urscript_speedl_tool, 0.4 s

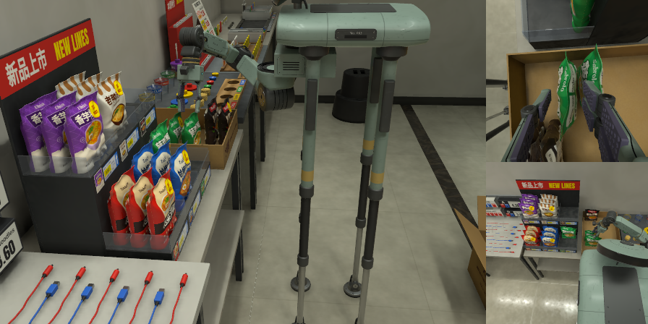R -208 576 1565, -7 94 -34, -98 0 20, 46. Base. Camera 1568, -1 46 89, 100 3 0

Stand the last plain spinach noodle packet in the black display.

speedl(in_tool([-0.039, -0.004, 0.111, 0.00, 0.00, 0.00]), a=5)
rq_move(157)
set_base([0.000, 0.000, 0.000])
